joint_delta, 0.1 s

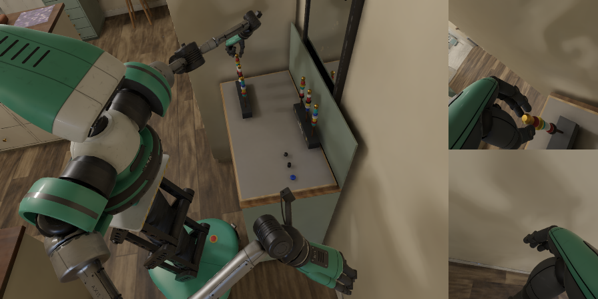R joints 70 41 -57 95 -131 83 -136, 579 -173 1158, 0 0 -100, 100 0 0, 96, tips 15 -12 123, 21 106 124, 4 106 125, -13 107 122, -28 104 102. L joints 18 71 8 41 24 -107 110, 171 804 1043, 0 0 -100, 96 -27 0, 19, tips 15 -30 124, 24 -64 125, 6 -64 126, -10 -40 66, -21 -39 59. Torso joints 393. Base. Camera 505 -377 1865, -25 57 -78, 96 22 -14

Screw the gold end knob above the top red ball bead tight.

R500499500499500500499500 L500500499502500501497499t500499500i500500501m500502500r500500500l500500500 B500500500
